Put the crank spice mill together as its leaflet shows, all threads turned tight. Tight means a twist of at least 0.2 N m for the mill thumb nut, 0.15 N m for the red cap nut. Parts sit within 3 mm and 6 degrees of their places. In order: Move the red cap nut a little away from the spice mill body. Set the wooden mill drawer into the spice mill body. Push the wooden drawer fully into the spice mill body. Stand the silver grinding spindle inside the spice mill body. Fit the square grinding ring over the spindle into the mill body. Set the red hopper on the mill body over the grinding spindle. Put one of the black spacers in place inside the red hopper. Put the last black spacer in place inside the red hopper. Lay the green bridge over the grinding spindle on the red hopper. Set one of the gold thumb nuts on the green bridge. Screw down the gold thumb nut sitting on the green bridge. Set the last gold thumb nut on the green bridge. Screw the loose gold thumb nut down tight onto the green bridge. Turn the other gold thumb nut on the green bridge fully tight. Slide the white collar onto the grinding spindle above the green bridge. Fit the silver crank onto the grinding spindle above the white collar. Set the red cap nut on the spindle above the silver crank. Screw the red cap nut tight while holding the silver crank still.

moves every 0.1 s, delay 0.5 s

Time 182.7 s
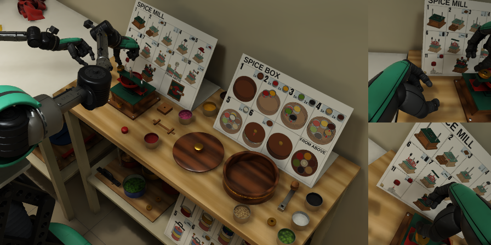C546 R449769588500600500566500575037t523524624i523575625m506575625r490540566l478539560e440710484 L410774594560573468452500412015t515474624i515431625m507457574r490459566l479461559e292720560

R485500497t500490501
R486500503t504495501e495497504
R489500508t505501500
R493499511t505503500
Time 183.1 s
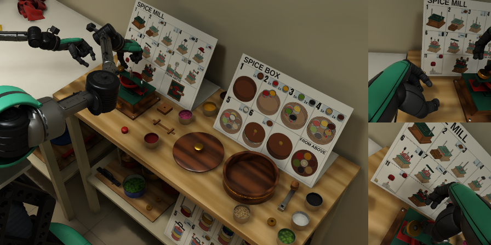C546 R450769582500600500566500575036t510524623i523575625m506575625r490540566l478539560e446711479 L411774594560573468452500412015t515474624i515431625m507457574r490459566l479461559e292720560

R498501512
R503500512t503505499
R508500511t502506499
R512499508
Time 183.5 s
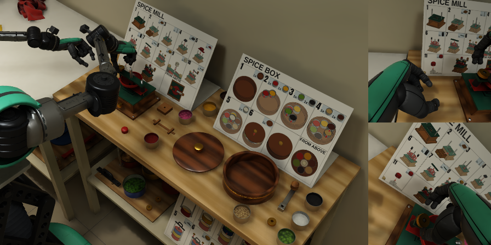C546 R445769582500600500566500575045t511515625i523575625m506575625r490540566l478539560e446711479 L411774594560573468452500412015t515474624i515431625m507457574r490459566l479461559e292720560

R515499502t499508499
R516500497t497508500
R515500491t494507500
R513500487t490505500
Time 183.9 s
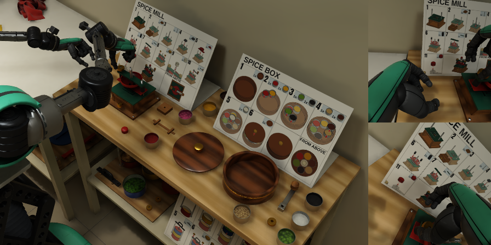C546 R445769587500600500566500575046t517514624i523575625m506575625r490540566l478539560e440710484 L410774594560573468452500412015t515474624i515431625m507457574r490459566l479461559e292719560

R508501484t488500500
R501501483t486494500
R493501485t490490501
R487500489t494486501
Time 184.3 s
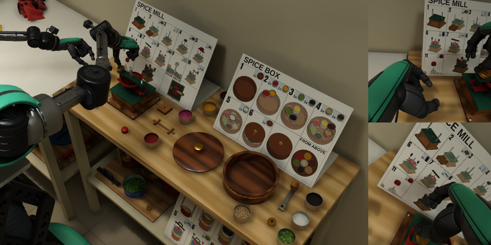C546 R448769588499600500566500575040t524520624i523575625m506575625r490540566l478539560e439709484 L410774594560573468452500412015t515474624i515431625m507457574r490459566l479461559e292719560

R485500496t500490501
R486500503t504494501
R489500508t506498501
R493500511t506501500
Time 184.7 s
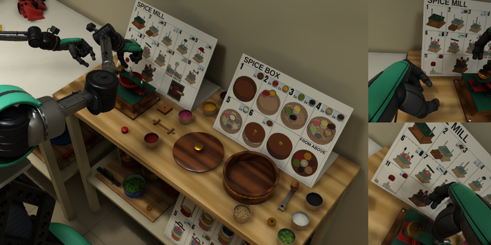C546 R451769582500600500566500575034t510526623i523575625m506575625r490540566l478539560e446711479 L411774594560573468452500412015t515474624i515431625m507457574r490459566l479461559e292719560

R498500513t505503500
R503500513t504505500
R508500510t502505500
R511500507t500507499
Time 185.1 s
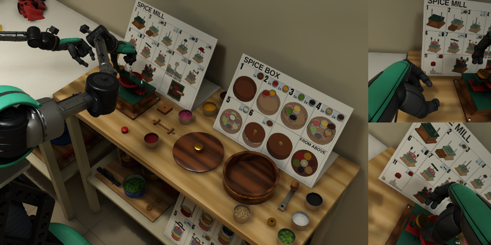C546 R445769581500600500566500575045t510515624i523575625m506575625r490540566l478539560e446711479 L411774594560573468452500412015t515474624i515431625m507457574r490459566l479461559e292719560

R514500502t498507499
R515499497e507496497
R515499491t494505499
R513500487t490504500
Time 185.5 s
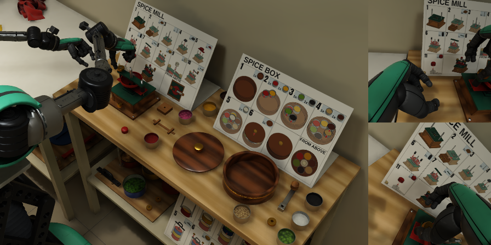C546 R445769587500600500566500575045t518515625i523575625m506575625r490540566l478539560e439710484 L410774594560573468452500412015t515474624i515431625m507457574r490459566l479461559e292719560

R508500484t488501500
R503500482t486494501
R494501484t488489501
R487501489t491484502
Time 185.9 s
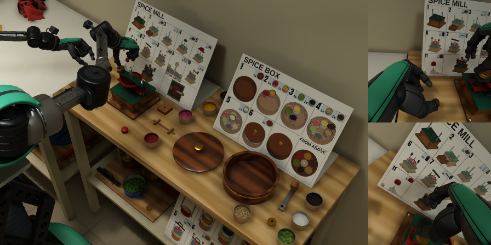C546 R448769588499600500566500575041t525519624i523575625m506575625r490540566l478539560e439710484 L410774594560573468452500412015t515474624i515431625m507457574r490459566l479461559e292719560

R484500497t496488501
R485500502t502494501
R491500503t506500500
Rt506503500
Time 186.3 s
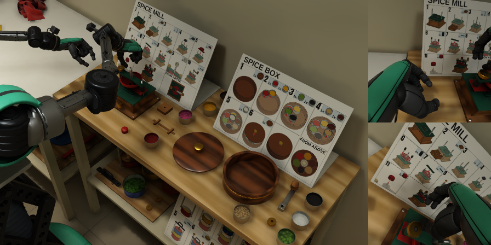C546 R451769582500600500567500575034t512526623i523575625m506575625r490540566l478539560e446710479 L411774594560573468452500412015t515474624i515431625m507457574r490459566l479461559e292719560

Rt504503500
Rt503503500
hold
R498500504t502503500
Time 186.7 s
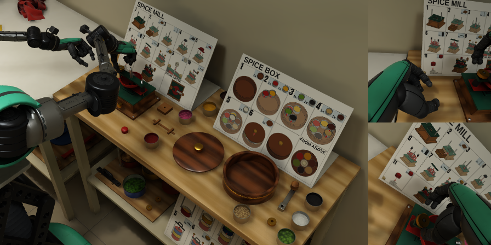C546 R445769581500600500566500575045t509515624i523575625m506575625r490540566l478539560e446711479 L410774594560573468452500412015t515474624i515431625m507457574r490459566l479461559e292719560

R496500509t501503500
R496500513t501504500
R500500514
R505500513t502506499
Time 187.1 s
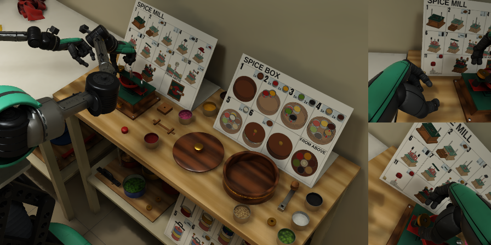C546 R445769581500600500566500575044t515516624i523575625m506575625r490540566l478539560e446711479 L411774594560573468452500412015t515474624i515431625m507457574r490459566l479461559e292719560

R510500509t501507499
R514500504t500507499
R515500499t498504499
R515500494
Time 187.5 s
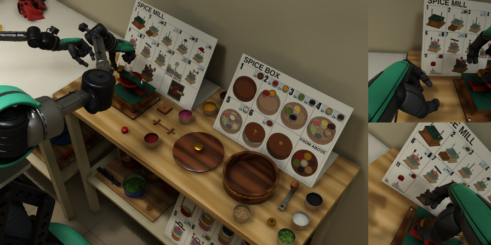C546 R444770585500600500566500575045t515515625i523575625m506575625r490540566l478539560e441710483 L411774594560573468452500412015t515474624i515431625m507457574r490459566l479461559e292719560

R513500489t493502500
R508500486t490498500
R501501484t490494501
R494502485t492490501e514500490
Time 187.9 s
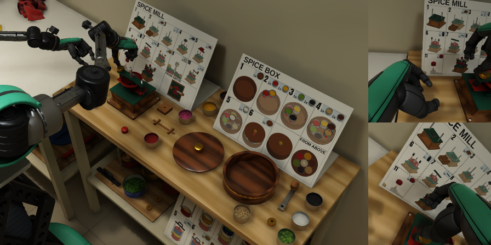C546 R447770588500600500566500575041t520519624i523575625m506575625r490540566l478539560e438710485 L410774594560573468452500412015t515474624i515431625m507457574r490459566l479461559e292719560

R488501488t495487502
R485500493t499486502
R483500499t502489502
R486500505t505493501
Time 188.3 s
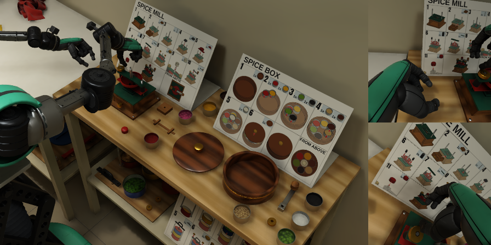C546 R452769584500600500566500575031t515529622i523575625m506575625r490540566l478539560e444711481 L411774594560573468452500412015t515474624i515431625m507457574r490459566l479461559e292719560

R490501509t505499500
R495501511t504504499
R500500512
R505499511t501505500
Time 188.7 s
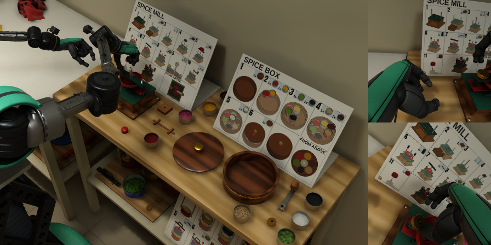C546 R447769581500600500566500575045t509515624i523575625m506575625r490540566l478539560e446710479 L411774594560573468452500412015t515474624i515431625m507457574r490459566l479461559e292720560

R510499509
R513500505t500508500
R516500500t498509499
R516500495t496509499
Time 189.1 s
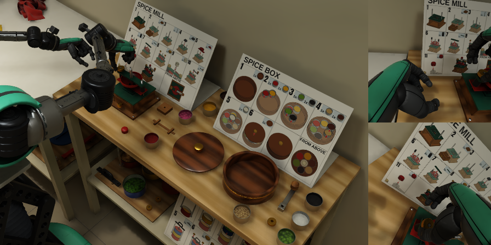C546 R444770585500600500566500575046t515514624i523575625m506575625r490540566l478539560e441710483 L411774594560573468452500412015t515474624i515431625m507457574r490459566l479461559e292720560

R515500489t493507499
R511500485t489505499
R506501482t487499500
R497501483t487493501
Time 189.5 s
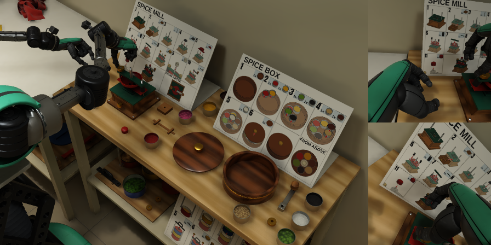C546 R447770588499600500566500575044t521516625i523575625m506575625r490540566l478539560e439710485 L410774594560573468452500412015t515474624i515431625m507457574r490459566l479461559e292720560

R490501487t491488501
R485500493t495486502
R484500500t500489501
R488500503t503493501
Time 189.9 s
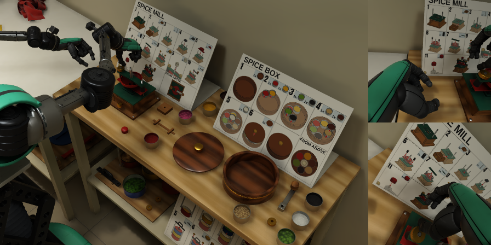C546 R451770585500600500567500575029t517531622i523575625m506575625r490540566l478539560e444710481 L411775594560573467452500412015t515474624i515431625m507457574r490459566l479461559e292720560

R494500502t505496500
Rt505499500
Rt504503500
Rt503504500
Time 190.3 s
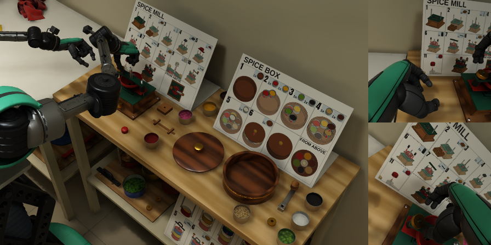C546 R447770581500600500566500575043t507517624i523575625m506575625r490540566l478539560e446711479 L411774594560573468452500412015t515474624i515431625m507457574r490459566l479461559e292720560

R499500499
R496500496t501503500e504497498
R493499493t501503500
R495490494
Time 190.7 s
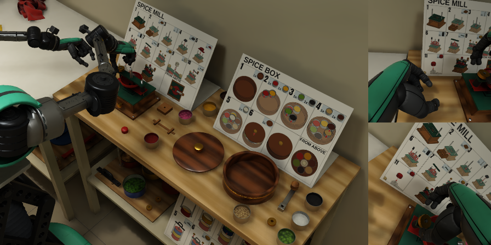C546 R445770582500600500566500575046t513514624i523575625m506575625r490540566l478539560e445711479 L411774594560573468452500412015t515474624i515431625m507457574r490459566l479461559e292720560

R498479496
R503466496502501501500
R507462490504502503500
R520474476508503507500t500499500
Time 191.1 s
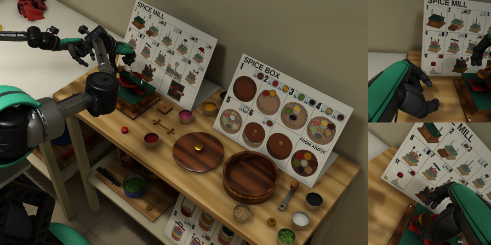C546 R444770581500600500566500575043t514518624i523575625m506575625r490540566l478539560e446711479 L411774594560573468452500412015t515474624i515431625m507457574r490459566l479461559e292720560

R531492462511505511500e541506446
R539508453513506513500e540513434
R540513452514505513500e532514430
R539516452513505513500e524514429
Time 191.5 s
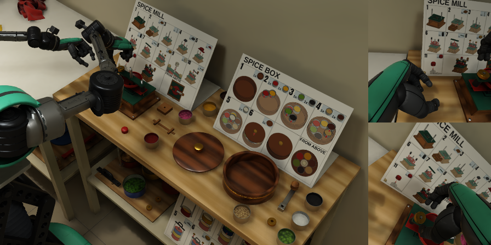C546 R444759578498600503567499574041t515519624i523575625m506575625r490540566l478539560e451707475 L411774594560573468452500412015t515474624i515431625m507457574r490459566l479461559e292720560

R538517452513505513500e516511431
R536518453513505512500e510508433
R537517453513506512500e504503436
R537519453513506513500e500500443
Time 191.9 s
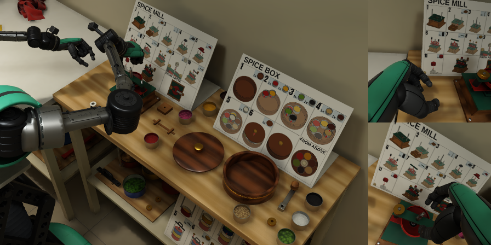C546 R455758565486597518572497570042t515518624i523575625m506575625r490540566l478539560e463710459 L411774594560573468452500412015t515474624i515431625m507457574r490459566l479461559e292720560

R536520455514505513500
R529523463512504510500
R521521473509504508500
R511514486505503505500
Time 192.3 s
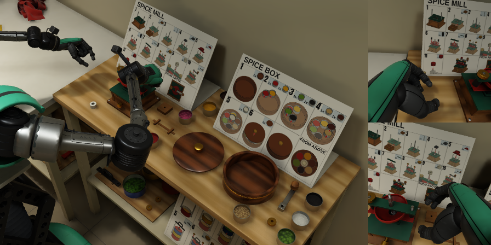C546 R471765544471588539577497563042t515518624i523575625m506575625r490540566l478539560e470715425 L411774594560573468452500412015t515474624i515431625m507457574r490459566l479461559e292720560

R505506495502501502500
hold
hold
hold
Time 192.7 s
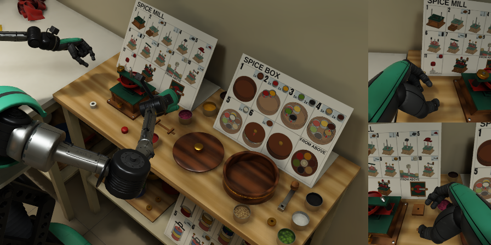C546 R482773530462575554582499558042t515518624i523575625m506575625r490540566l478539560e469714409 L411774594560573468452500412015t515474624i515431625m507457574r490459566l479461559e292720560

R498500500 L499500500
R497500502 L498500502 B500498500
R495500504 L495500504 B500495500
R494499505 L494499505 B500492500
